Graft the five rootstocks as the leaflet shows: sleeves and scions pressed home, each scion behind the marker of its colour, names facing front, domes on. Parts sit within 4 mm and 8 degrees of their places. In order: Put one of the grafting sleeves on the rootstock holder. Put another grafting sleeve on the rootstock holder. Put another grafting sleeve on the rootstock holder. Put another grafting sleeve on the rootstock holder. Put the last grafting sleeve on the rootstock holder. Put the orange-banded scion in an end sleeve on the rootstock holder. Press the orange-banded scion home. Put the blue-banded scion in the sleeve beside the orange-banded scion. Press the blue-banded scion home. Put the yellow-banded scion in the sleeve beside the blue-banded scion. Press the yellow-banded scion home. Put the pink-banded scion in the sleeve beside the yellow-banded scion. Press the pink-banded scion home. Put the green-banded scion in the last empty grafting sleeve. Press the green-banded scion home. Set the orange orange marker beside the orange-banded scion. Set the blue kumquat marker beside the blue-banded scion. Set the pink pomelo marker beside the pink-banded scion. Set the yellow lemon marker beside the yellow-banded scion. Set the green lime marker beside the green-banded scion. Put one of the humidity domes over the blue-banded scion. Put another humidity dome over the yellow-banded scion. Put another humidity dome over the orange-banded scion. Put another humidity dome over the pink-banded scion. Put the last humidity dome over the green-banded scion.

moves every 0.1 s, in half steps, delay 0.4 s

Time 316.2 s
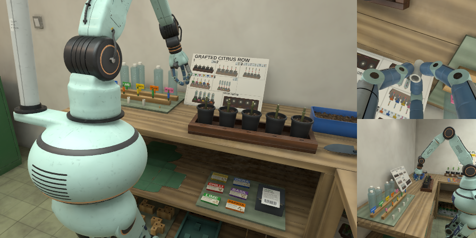C522 R517570541529595512423515562011t500487647i512507647m487507646e469450479

R593482448i495495497
R594482446497504500500
R594480449
R591480449499504502500
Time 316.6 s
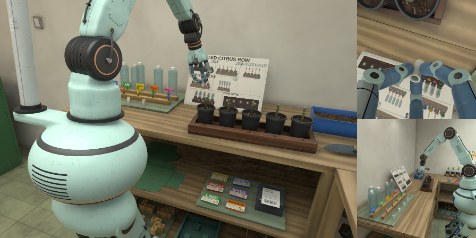C522 R537565530528595511424514564011t500487647i512507646m487507646e477450473

R593478448
R591476449500504500500
R593476448499504502500
R593474448499504502500
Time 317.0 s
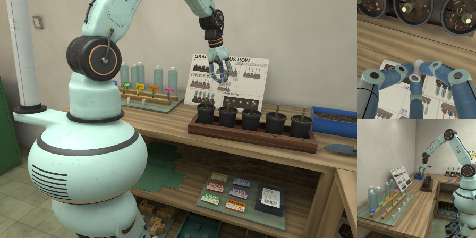C522 R558561519526596510426514566011t500487647i512506646m487507646e485452469

R593476448
R591480449498504499500
R593482448497504500500
R593488448499504502500
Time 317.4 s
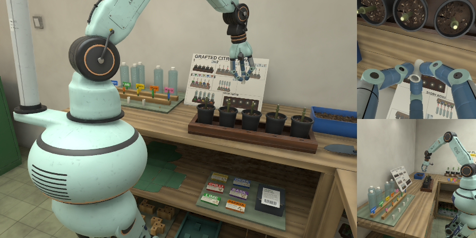C522 R578556508525596509427513567011t500487647i512506646m487507646e495456465

R594496449
R593506448500502500500t500507497i494496497m506496497
R591514449t500506497
R586526453500502500500t500507497i493495497
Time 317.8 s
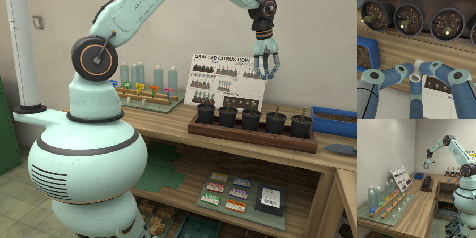C522 R599552497524597507429513569011t500487647i512506646m487507646e507464462

R576536458498504499500t500506497i494495497
R561544466
R542544478t500507497i493494496m507495497
R525538487i493495496m506496497
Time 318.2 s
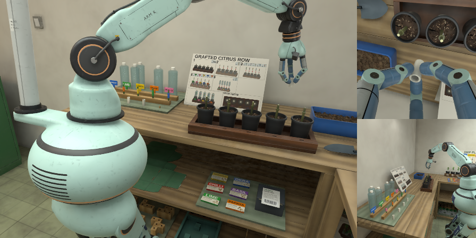C522 R618555486523597507430512570011t500487647i512507647m487507646e522481458

R512528495t500506497i494496496
R504516498i495496497m505497497
hold
hold
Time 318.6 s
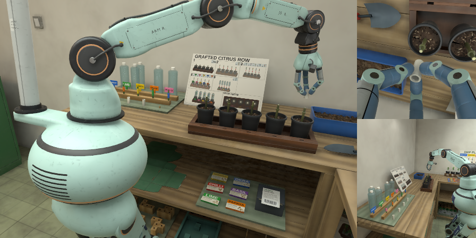C522 R629564480523597506431512571011t500487647i512506647m487507646e530496455

hold
R499504502
R499510502
R499512502
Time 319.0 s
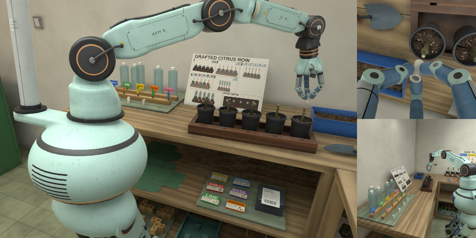C522 R629566480524597506431513571011t500488647i512507647m487507646e530497455

R499512502
R499510502
R499510502
R499512502
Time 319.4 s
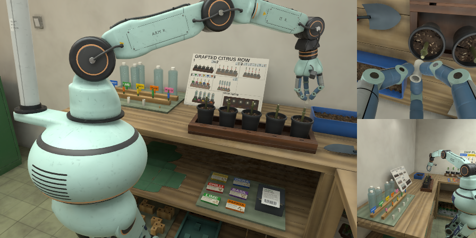C522 R629568480524597506431513571011t500488647i512507647m487507646e530497456

R500512500
R500512500
R500510500
R500510500
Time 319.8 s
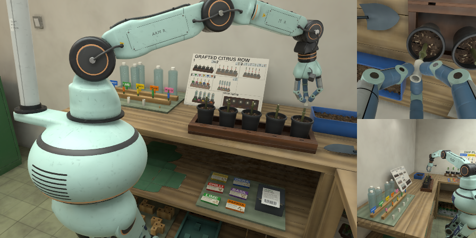C522 R629570481524597506431513571011t500488647i512507647m487507646e530497456

R500512500
R500512500
R500510500
R500510500
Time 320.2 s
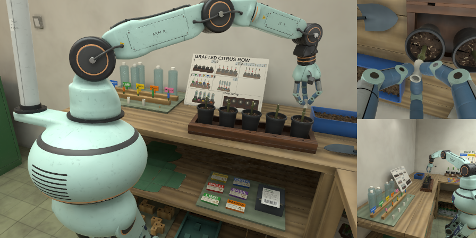C522 R629573481524597506431513571011t500488647i512507647m487507646e531498456

R500508500
Rt500505498i494497497m505496498
hold
hold
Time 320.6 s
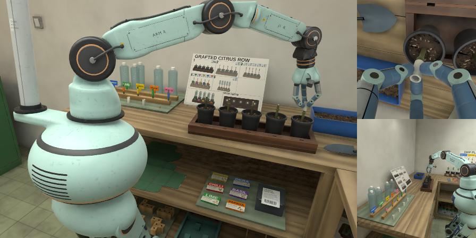C522 R629575481524597506431513571011t500488647i512507647m487507646e531499456

R501506498t500507497i492495496m507495496
R503512500t500512494i487491492m513491492
R503518500t500516491i481488488m519488488
R502522501t500518489i479487485m521487485
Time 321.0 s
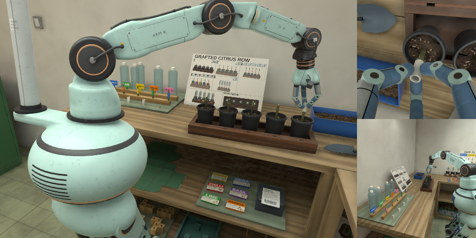C522 R629576481524597506431513571011t500487647i512507647m487507647e531499456

R502526501t500520488i477486484m524486484
R502528501500500503500t500521487i475486482m526485481
Rm527486481
Ri475486482
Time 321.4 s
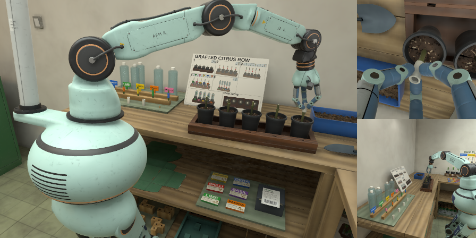C522 R629577480524597506431513571009t500489646i511505645m488506646e531500456

R503516503
R503508503
R502502501
R500498503
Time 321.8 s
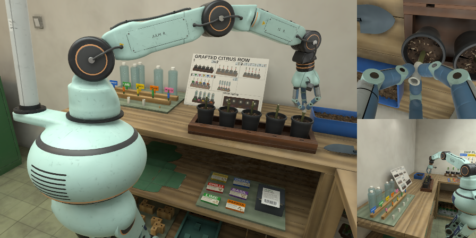C522 R629577480524597506431513571008t500489646i510505645m487506645e532501456

R500498503
hold
hold
Rt500511494i486493492m514492492
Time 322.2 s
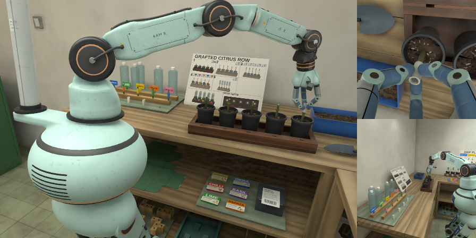C522 R629577480523597506431512571008t500489646i510505645m488506646e531500456

Rt500501500i499500500m501500500
Rt500498500i502501500m498501500
Rt500496500i503502500m497502500
Rt500497499
R500500500i502501500
hold
Rt500499500
R498492499t500495500i504503500m497503500
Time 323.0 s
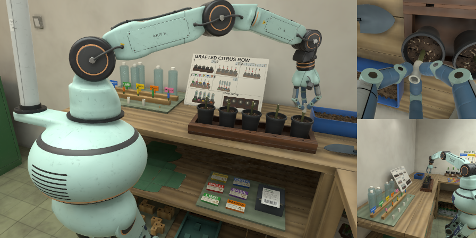C522 R629577481523597506431512571015t500485646i513507645m485507646e531500456

R497476500t500494501i505503501
R489462504i505503501m497503501
R474450509i503502501
R452446519500498500500
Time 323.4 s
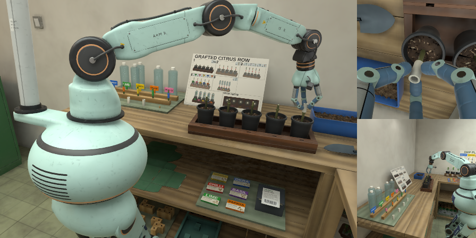C522 R628576481523597506431512571019t500482646i515508645m484508646e531500456

R430448532500496500500m499500500
R415458540500496500500
R405468545500496500500
R404478547500496500500
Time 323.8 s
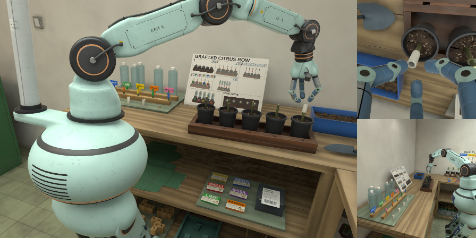C522 R623566483523597506430512571028t500478647i519511646m481511647e526487457

R403488548500496500500
R403498548500496500500
R402504550502494501500
R403510548502494501500
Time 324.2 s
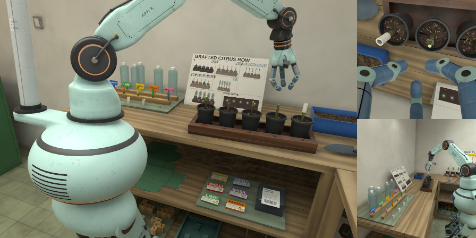C522 R603559492525597507428513569029t500478647i519511646m480511647e511467461

R403514548500494500500
R403516548500494500500
R402518550500494500500
R404520550502494501500
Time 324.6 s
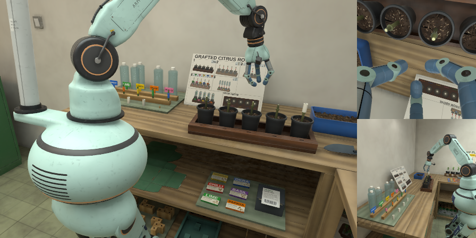C522 R581560502525596509426513566029t500478647i519511646m480511647e498457464

R406518548503494500500
R403518548501494498500
R403516545500494500500
R404512547502494501500
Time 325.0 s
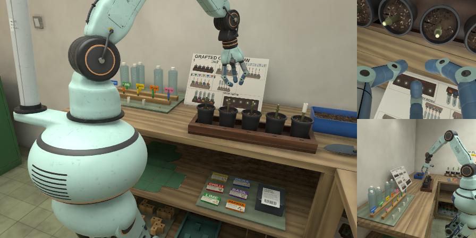C522 R560563513526596510423514562029t500478647i519511646m480511647e487451467

R403512545503494500500
R401510547501492498500
R401508547500492500500
R400508548500494500500
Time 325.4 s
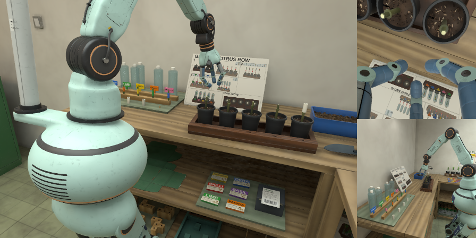C522 R538567523526596512421514559029t500478647i519511646m480511647e477448470

R401508547501494498500
R403510545503494500500
R401512547502494501500
R403516548500494500500
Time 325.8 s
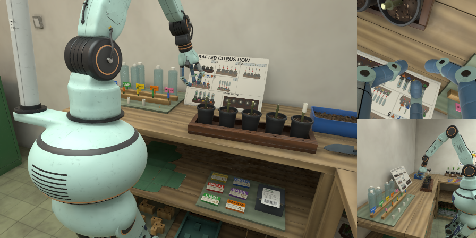C522 R517569533527595514418515555029t500478647i519511646m480511647e468446473

R402520550501494498500
R404524550503494500500
R407528549
R409536551500496500500
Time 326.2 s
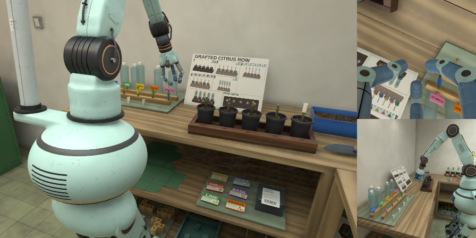C522 R495571543528595516416516552029t500478647i519511646m480511647e460447478

R413544552500494500500
R422550551
R430554548503496500500
R442556543
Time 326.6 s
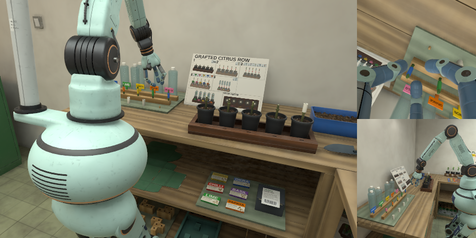C522 R475577553529594517414517549029t500478647i519511646m480511647e453452487

R458552533
R478546523502498501500
R493536515
R499522507500498500500
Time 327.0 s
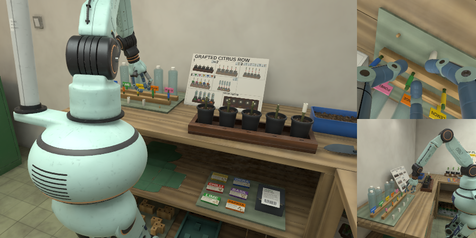C522 R459589564529594518413517547029t500478647i519511646m480511647e445462499

R500510503
hold
hold
R507510504t500501500i499500500m501500500
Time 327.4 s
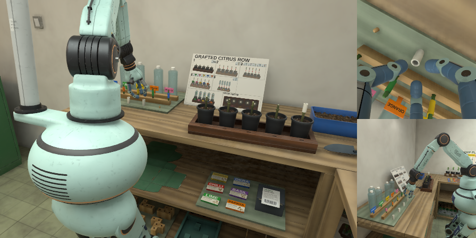C522 R456597568528594519413517546029t500478647i519511646m480511647e444468504

R513520506t500504498i495498498m506497498
R513528506t500501500i499500500m501500500
R509528505t500503499i496498498m504497498
R505524504t500505498i493496497m507496497
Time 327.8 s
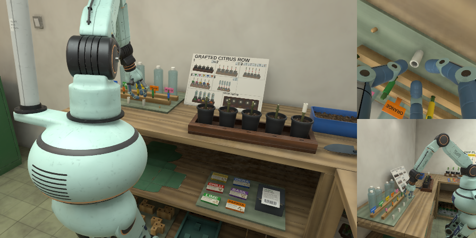C522 R456598568528594519413517545029t500478647i519511646m480511647e444469505

R502516501t500500501i501500501m499501501
R500510500t500498501
hold
hold
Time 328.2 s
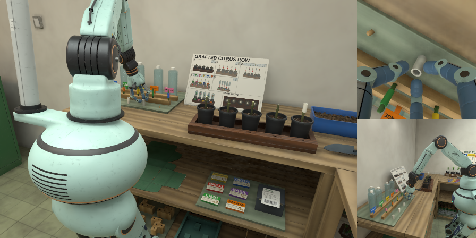C522 R459604569528594519413517545020t500481645i515509645m485508645e445474508

Rt500505500i496498500m504497500
Rt500505500
Rt500505500m505497500
Rt500505500i496498500m505497500
